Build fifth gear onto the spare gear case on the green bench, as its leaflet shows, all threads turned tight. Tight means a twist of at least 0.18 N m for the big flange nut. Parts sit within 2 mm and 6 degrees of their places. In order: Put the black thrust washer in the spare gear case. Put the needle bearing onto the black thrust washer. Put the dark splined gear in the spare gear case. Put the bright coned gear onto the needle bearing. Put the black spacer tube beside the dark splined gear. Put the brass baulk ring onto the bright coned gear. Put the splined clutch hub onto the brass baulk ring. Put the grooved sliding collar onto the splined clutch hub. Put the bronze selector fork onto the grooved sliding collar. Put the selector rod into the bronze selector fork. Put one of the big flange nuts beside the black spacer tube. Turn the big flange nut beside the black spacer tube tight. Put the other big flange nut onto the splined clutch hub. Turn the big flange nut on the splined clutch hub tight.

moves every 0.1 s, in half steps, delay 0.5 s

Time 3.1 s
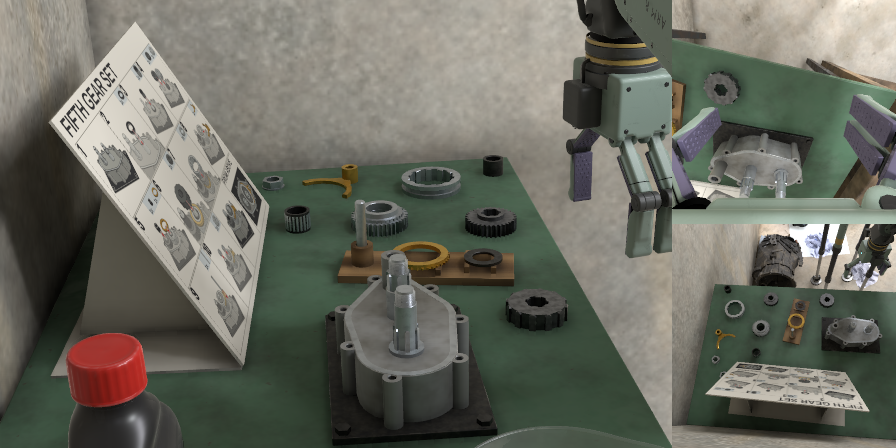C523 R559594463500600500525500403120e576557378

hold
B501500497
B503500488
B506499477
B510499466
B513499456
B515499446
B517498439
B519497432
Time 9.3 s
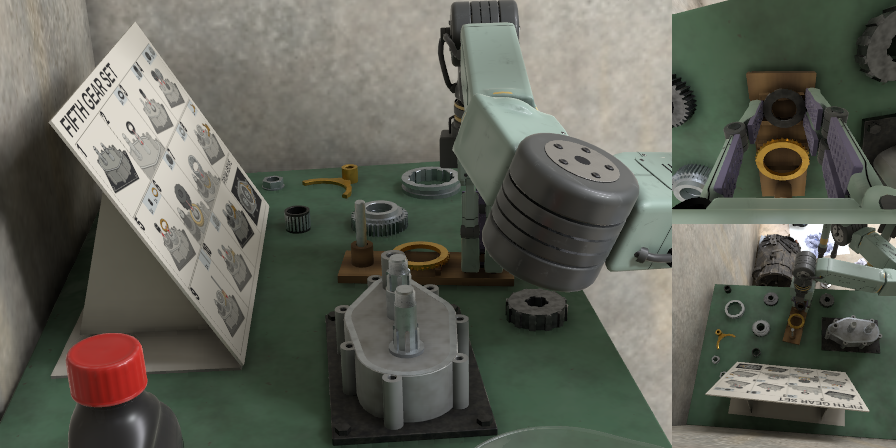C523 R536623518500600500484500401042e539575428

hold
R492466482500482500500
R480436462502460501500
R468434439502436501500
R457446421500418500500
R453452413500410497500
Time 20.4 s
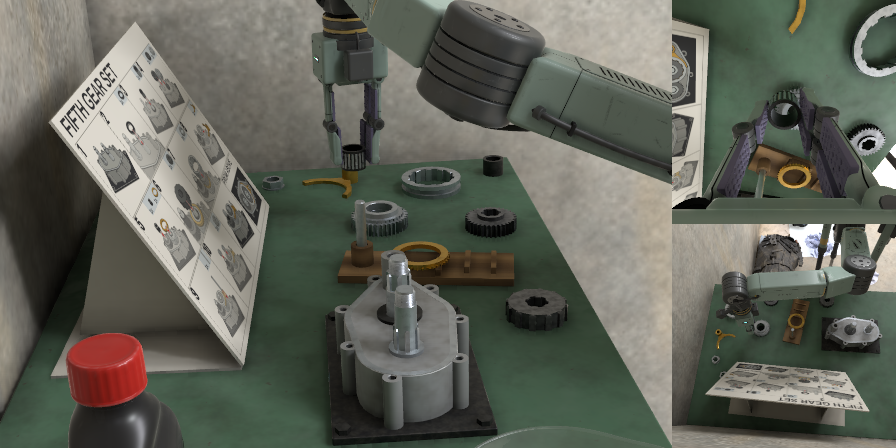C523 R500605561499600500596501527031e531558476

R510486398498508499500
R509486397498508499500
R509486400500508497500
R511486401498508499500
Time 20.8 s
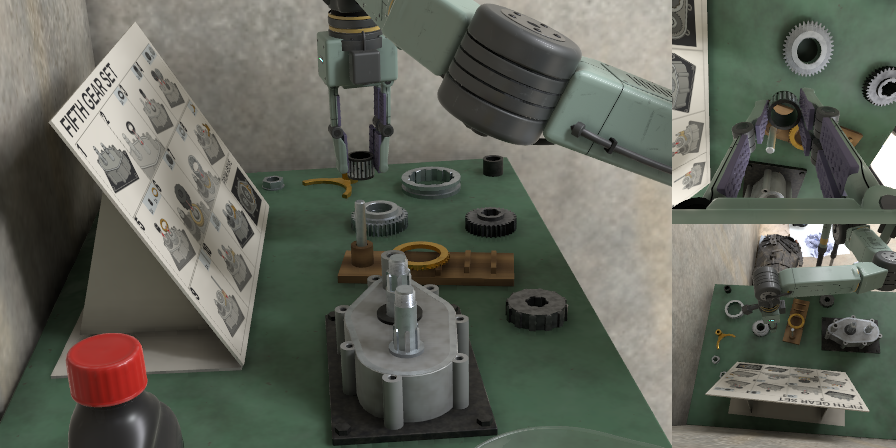C523 R503601539499600500598501522031e535556455

R512486397498508499500
R510486398498508499500
R509486397498506499500
R509486400500506500500
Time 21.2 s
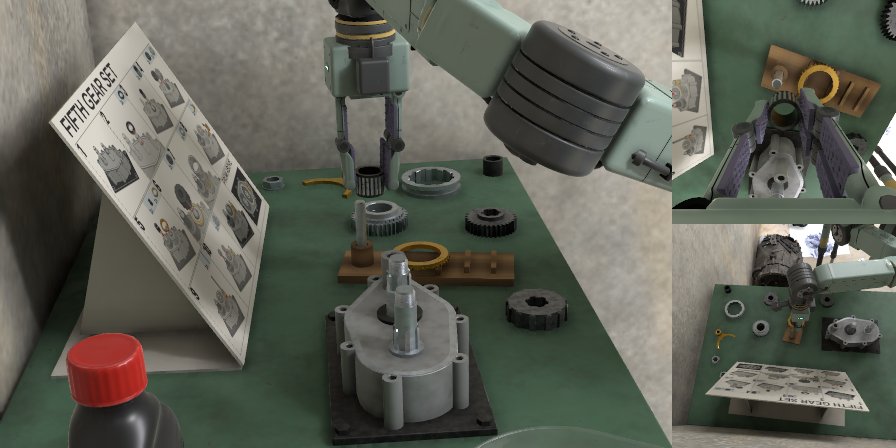C523 R505598516499600500599501516031e542556436

R508486404500508500500
R508490420498508499500
R506496437e543494471
R504506464498502499500e536482483
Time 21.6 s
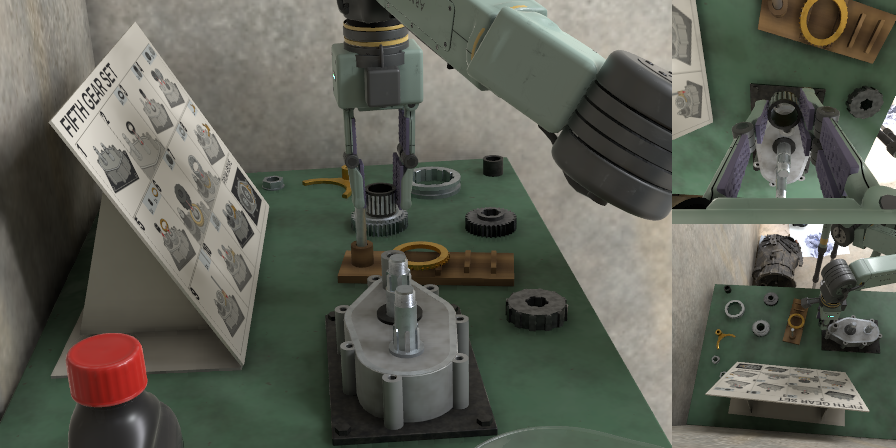C523 R507595494499600500599501510031e553559419

R503512484e522484493
R500512497e510494498
hold
hold
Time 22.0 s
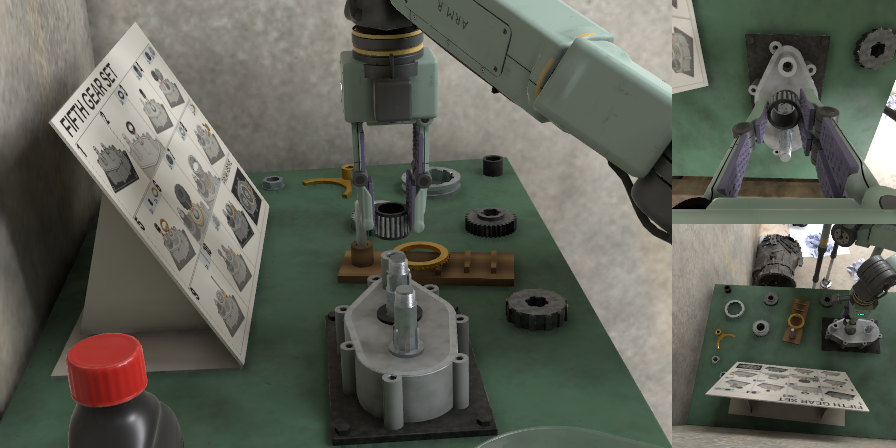C523 R509592473499600501600501505031e564563408

hold
R500506500
R500514500
R500518500
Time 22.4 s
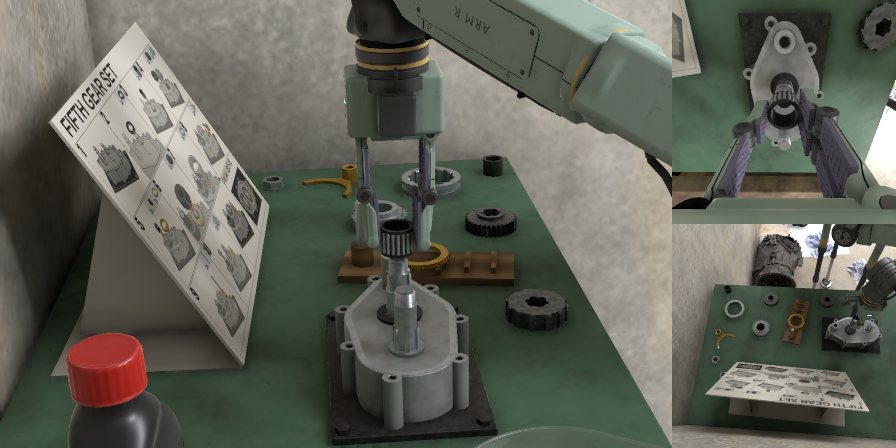C523 R510594468500600500600500504031e569560405

R500522500
R500524500
R500524500
R500522500
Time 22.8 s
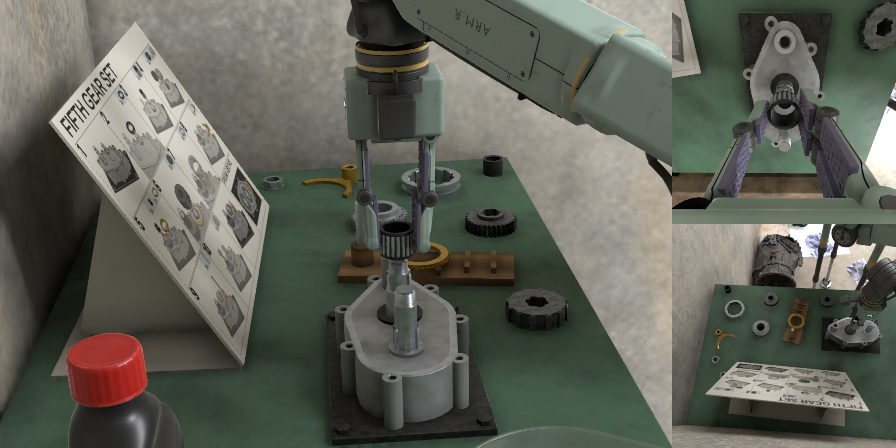C523 R510595468500600500600500504031e569560405

R500522500
R500524500
R500524500
R500524500
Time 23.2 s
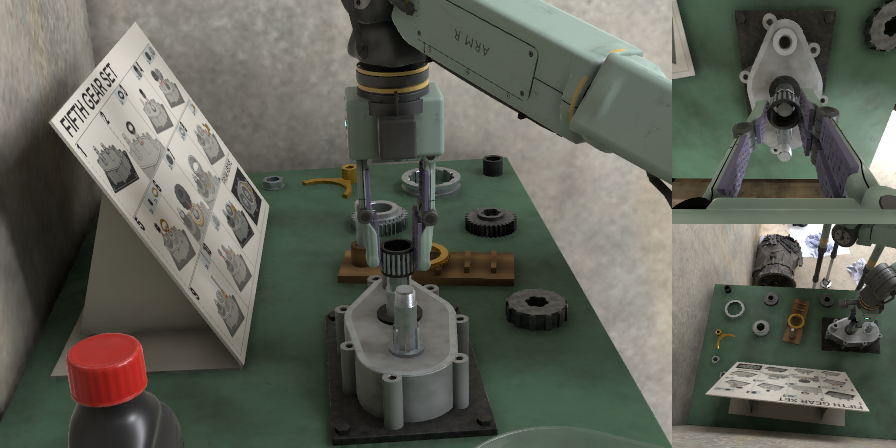C523 R510599468500600500600500504031e569563404

R500520500
R500518500
R500512500
R500506500
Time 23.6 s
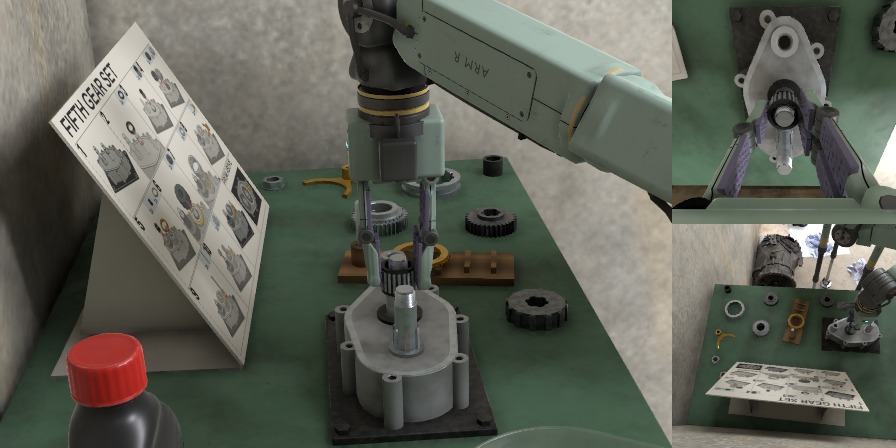C523 R510604468500600500600500504031e569565403

hold
R500504500
hold
hold
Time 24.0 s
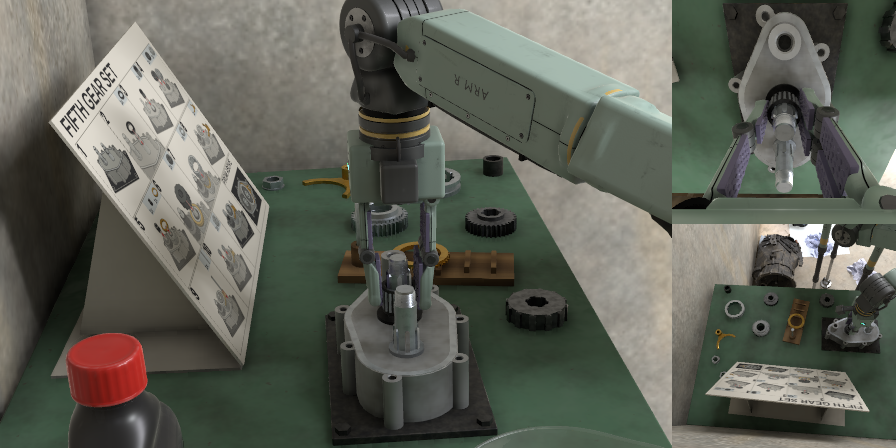C523 R510609468500600500600500504031e569567402

R500504500500500500515
hold
hold
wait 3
R502488513500502500538
